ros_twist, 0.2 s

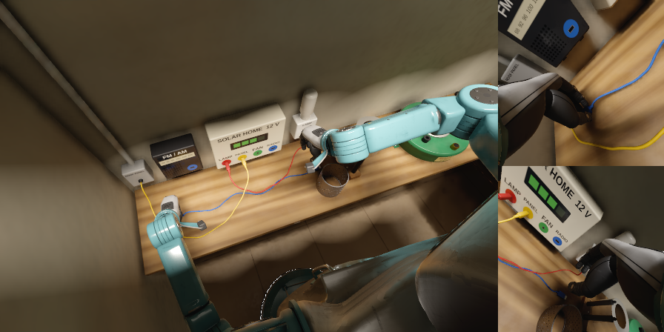R 465 -40 177, 3 -6 -100, 100 5 3, 32, tips 15 23 124, 21 71 125, 4 71 125. L 443 401 28, 2 7 -100, -100 -9 -2, 12, tips 15 -32 124, 21 -58 125, 3 -58 125. Base. Camera 118 229 821, 48 -11 -87, -27 -96 -3

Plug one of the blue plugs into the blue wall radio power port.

right_twist: {linear: {x: 0.000, y: 0.000, z: 0.000}, angular: {x: 0.00, y: 0.00, z: 0.00}}
right_gripper: {position: 0.033}
right_thumb: {thumb_x: 0.000, thumb_y: 0.000, thumb_z: 0.000}
right_index: {index_x: 0.000, index_y: 0.000, index_z: 0.000}
right_middle: {middle_x: 0.000, middle_y: 0.000, middle_z: 0.000}
left_twist: {linear: {x: -0.045, y: 0.072, z: 0.099}, angular: {x: 0.17, y: 0.00, z: 0.05}}
left_gripper: {position: 0.000}
left_thumb: {thumb_x: 0.000, thumb_y: 0.000, thumb_z: 0.000}
left_index: {index_x: 0.000, index_y: 0.000, index_z: 0.000}
left_middle: {middle_x: 0.000, middle_y: 0.000, middle_z: 0.000}
cmd_vel: {linear: {x: 0.000, y: 0.000}, angular: {z: 0.00}}
